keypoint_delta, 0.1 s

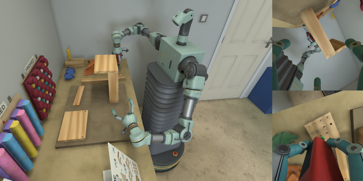R -127 726 1329, 4 100 2, -58 4 -81, 38, tips 0 -23 146, 26 15 146, -24 13 146. L -32 729 713, -37 3 93, -93 -1 -37, 128, tips 0 72 146, 62 -36 147, -62 -37 147. Base. Camera 900, 4 63 78, 100 -6 0

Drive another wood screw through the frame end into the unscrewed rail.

R494500496496499491513500515t500537476i455474464m543476465 L500500500495500498504500501i501499500m500500500 B500500500
